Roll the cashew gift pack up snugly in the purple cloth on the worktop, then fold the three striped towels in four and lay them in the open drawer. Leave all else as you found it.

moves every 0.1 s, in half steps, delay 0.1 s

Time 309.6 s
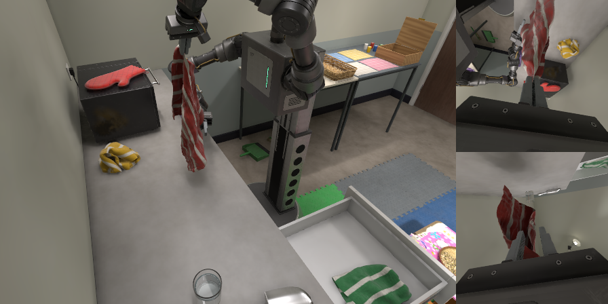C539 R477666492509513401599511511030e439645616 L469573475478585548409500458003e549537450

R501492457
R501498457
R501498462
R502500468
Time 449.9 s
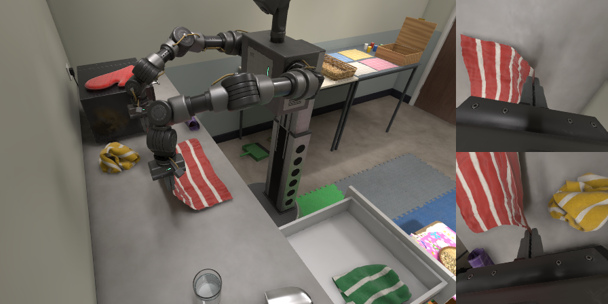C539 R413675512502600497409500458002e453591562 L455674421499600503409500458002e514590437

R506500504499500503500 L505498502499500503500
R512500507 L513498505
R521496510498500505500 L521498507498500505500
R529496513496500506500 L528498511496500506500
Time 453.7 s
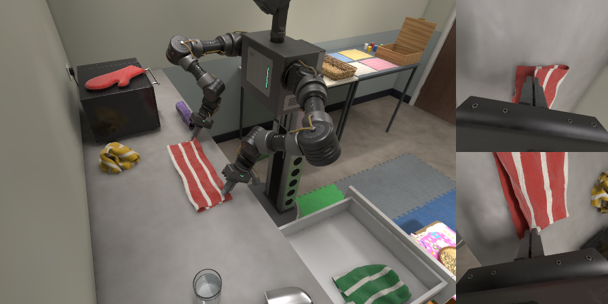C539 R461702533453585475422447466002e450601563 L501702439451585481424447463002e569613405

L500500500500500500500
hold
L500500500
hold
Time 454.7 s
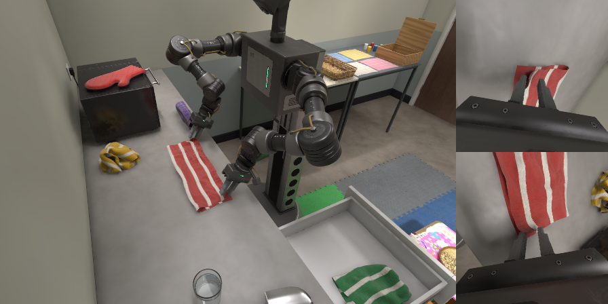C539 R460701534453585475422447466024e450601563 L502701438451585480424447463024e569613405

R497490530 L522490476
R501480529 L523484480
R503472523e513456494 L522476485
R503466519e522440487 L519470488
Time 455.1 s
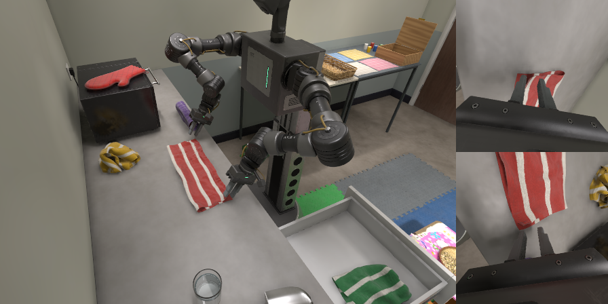C539 R460699539453585475422447466024e449599566 L506699434451585480424447463024e578613405

R504466518e522446489 L517470489
R505472515 L513476491
R503480510 L511482495
R501488506 L505490497
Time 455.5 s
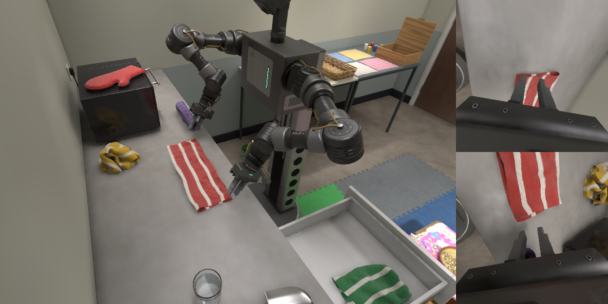C539 R461693542453585475422447466024e452589564 L509694432451585480424447463024e584610404

hold
R500500500
hold
hold
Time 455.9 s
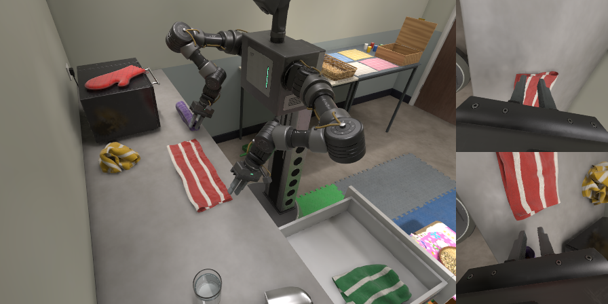C539 R461692543453585475422447466024e453587565 L509693432451585480424447463024e586610404

R498494501 L496494504499504498540
R496488502502498499500 L491488509499508494540
R496480504504496498500 L485480514498512487540
R494474505505494497500 L480476519497518484540
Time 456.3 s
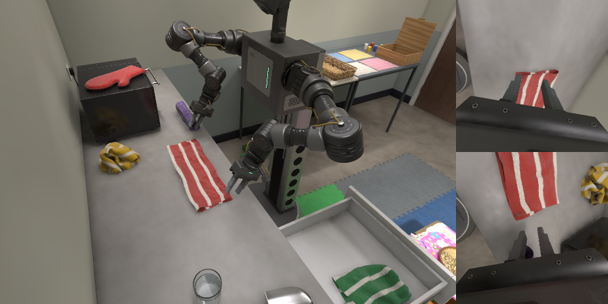C539 R461690543454585476422448465024e452586566 L509691433452586482421449466048e584609404

R492464506507492496500 L475468526495524480540
R492460506507492496500 L474464528496526478535e426444512
R492456506508492498500 L472460529495528476500e419442517
R492456506510492497500 L472460529494528474500e421444521
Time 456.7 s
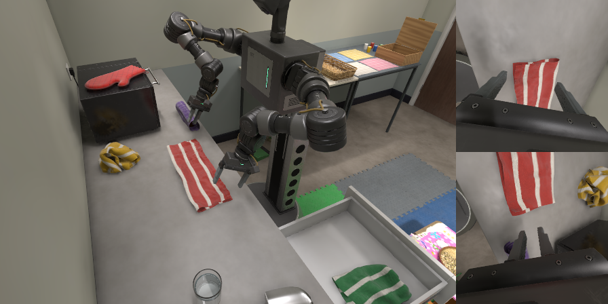C539 R459683544457587477423451458024e450579573 L504685438462591486410460481105e571601406

R491454504509490496500 L472462529495528476500e426450526
R489456505509490496500 L472464529495530476500
R488456508510490497500 L469476533497532481500
R490456507510488497500 L468488538497534486500
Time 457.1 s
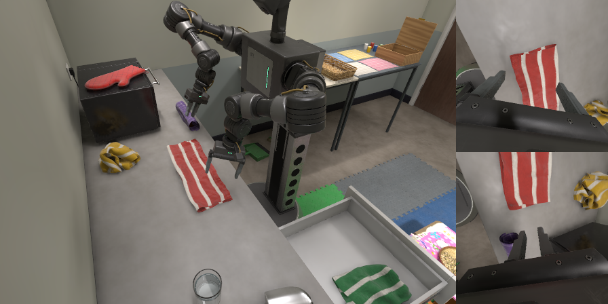C539 R457674545460590480425456450024e449571583 L498678444475596489403475502105e557590410

R490460507508486498500 L468500540499536489500
R490464507508484498500 L468502540499538489500
R488470508509484500500 L467504541499538489500
R488470508507484501500 L467502541500538491500
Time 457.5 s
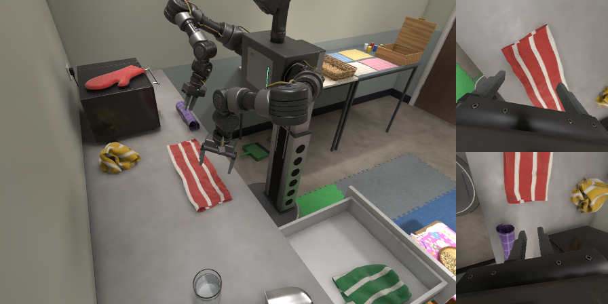C539 R455666546463591482430460440024e449565592 L492677452481598494405483526105e546588415

R489472510507484501500 L467502541500536491500
R489472510507484501500 L468502540500536491500
R488472508509482500500 L468504540497538490500e446490535
R488472508509482500500 L468504540497538490500e447490537
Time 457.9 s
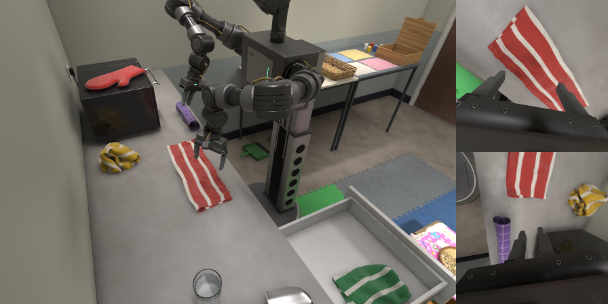C539 R453661548464592483437463432024e449561599 L486678459486599497412489547105e536587420

R489474510506484499500 L468502540500536491500e451492537
R489474510506484499500 L468502540500536491500
R491472509507484501500e510480529 L468502538500536491500
R490470507507482501500e512478525 L468504538500536491500
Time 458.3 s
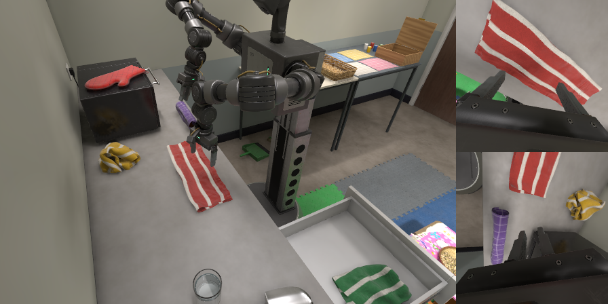C539 R451655550467593484446467422024e450558606 L479679468493600499429495570105e525586428

R490472507507482501500e508484525 L468506540500536491500
R488474508509484500500e506488526 L470512539498536492500
R489478510507486501500 L473526536499530494500
R491480509506488499500 L477540531498524496500
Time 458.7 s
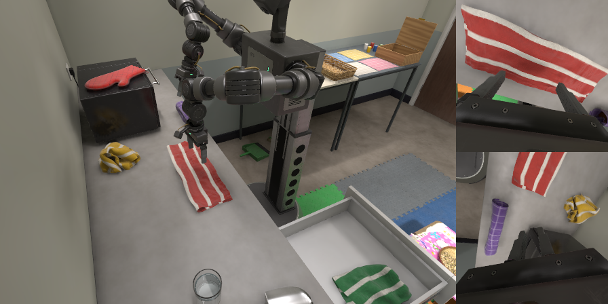C539 R449650552468594485456472415024e452555611 L472681475499600500448500586105e516586437

R496484504504490500500 L484540521499516498500
R498488501 L489532514500510500500
R500494500503496501500 L495518507
L499506503501502502500
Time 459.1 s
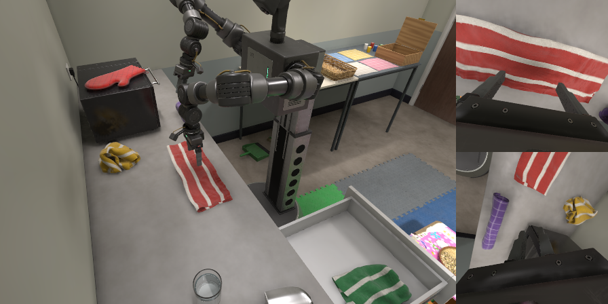C539 R448647553469594486461474412024e453554614 L469688480501600500458501591105e509591442

R500500500500500500500
hold
hold
L500504500
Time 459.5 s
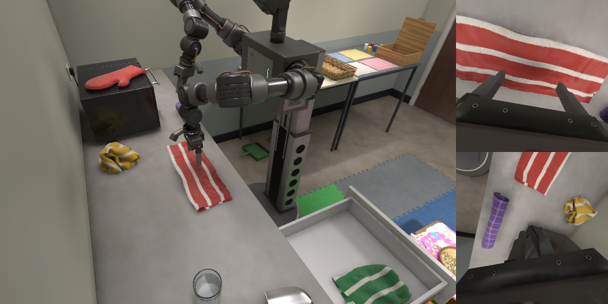C539 R448647553469594486462474411024e453553614 L469688480500600500458500591105e509591442

L500512500
L502520499
L502526499
L501532497500502500500
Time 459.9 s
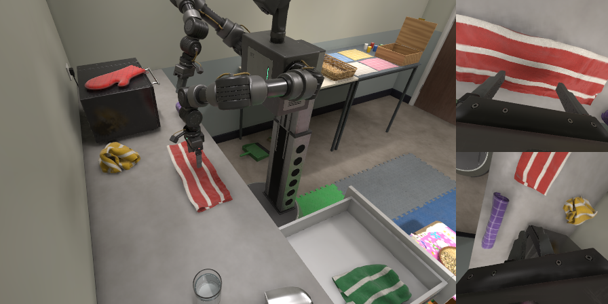C539 R448647553469594486462474411024e453554614 L469691480500600500458500591105e509593442

L499538498
L500542500500502500500
L500540500
L502536499
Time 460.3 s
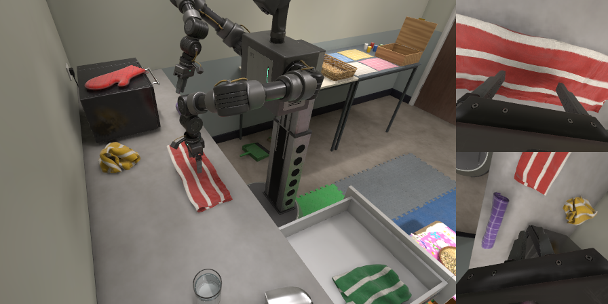C539 R448647553469594486462474411024e453554614 L469699480500600500459500591105e508598442

L502530499
L500524500500502500500
L500516500
hold
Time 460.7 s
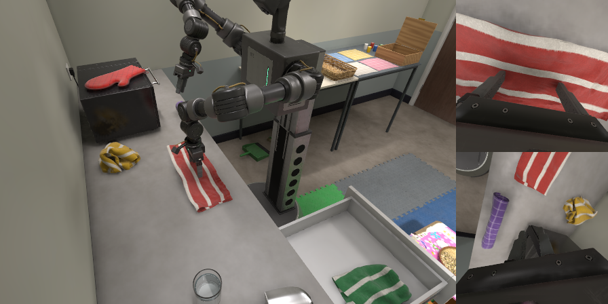C539 R448647553469594486462474411024e453554614 L469704479500600500460500592105e507603443

hold
L500500500
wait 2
L500502500
L500504500
L500506500
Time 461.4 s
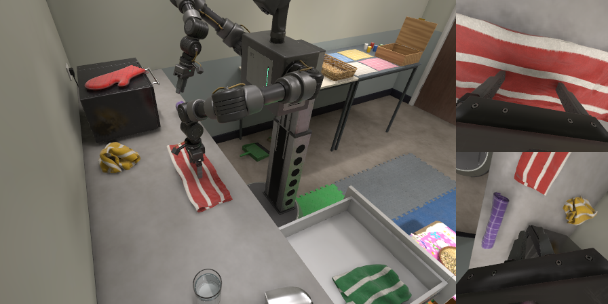C539 R448647553469594486462474411024e453554614 L469705479500600500460500592105e507604443

L500506500
L502506499
L500506500
L500504500
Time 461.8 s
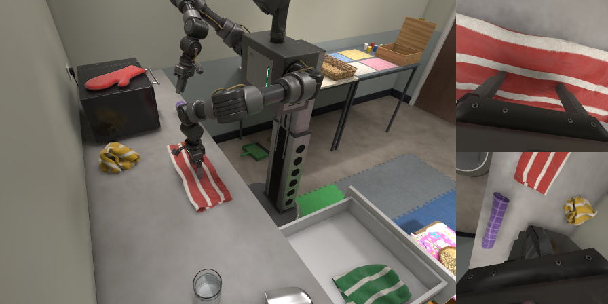C539 R448647553469594486462474411024e453554614 L469706479500600500460500592105e506605443

hold
hold
hold
L500504500
L500506500
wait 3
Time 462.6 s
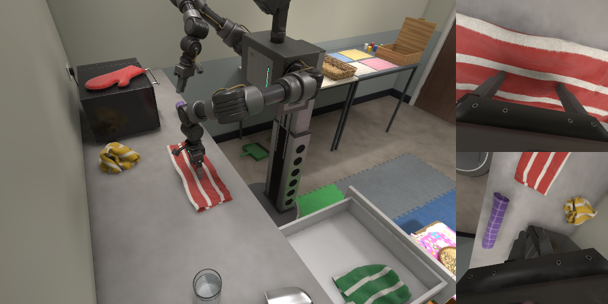C539 R448647553469594486462474411024e453554614 L469707479500600500460500592105e507605443

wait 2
L502506499500500500490
L500506500500500500490
L500506500500500500490
L500506500500500500490
L500506500500500500490
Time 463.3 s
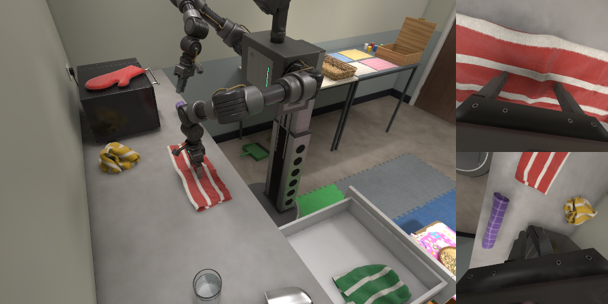C539 R448647553469594486462474411024e453554614 L469707479500600500460500592095e507605443

L500506500500500500490
L500506500500500500490
L502506499500500500490
L502506499499500498490
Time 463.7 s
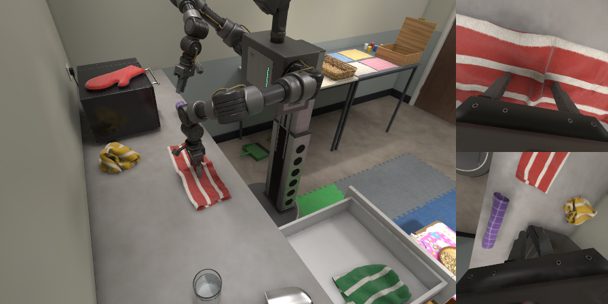C539 R448647553469594486462474411024e453554614 L469707479500600500460500592076e507605443

L502506499499500498490
L500506500500500500490
L501506497500498500490
L501506497500498500490
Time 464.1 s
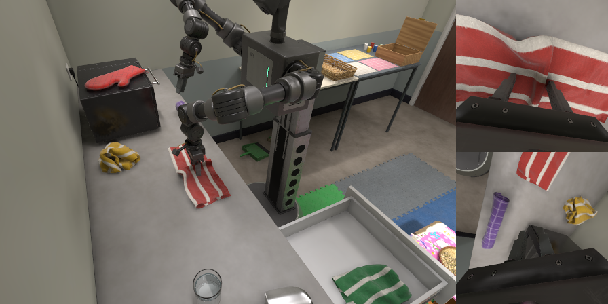C539 R448647553469594486462474411024e453554614 L469707480500600500460500592057e507605443

L502506499500500500490
L500506500500500500490
L500506500499500498490
L500506500499500498490
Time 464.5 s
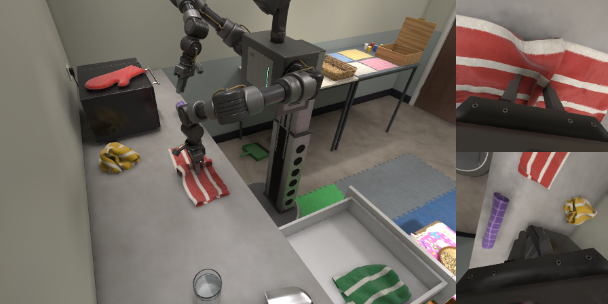C539 R448647553469594486462474411024e453554614 L470707479500600500460500592044e507605442

L502506499500500500490
L502506499500500500490
L502506499500500500490
L502506499500500500490
